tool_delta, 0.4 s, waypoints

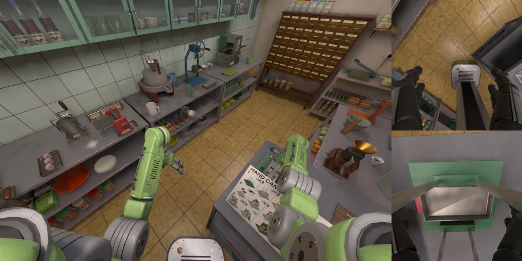R 518 778 411, 0 100 0, 73 0 69, 126, tips 18 -98 130, 18 97 132, -18 98 132, -18 -99 131. L -145 627 322, 0 100 0, 100 0 -1, 126, tips 18 74 147, 18 -74 147, -18 -74 147, -18 74 147. Base. Camera 841, 0 72 69, 100 0 0

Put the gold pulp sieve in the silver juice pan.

R500501410500500500500t500500500i500502499m500501499r500500499 L500500500 B500500500
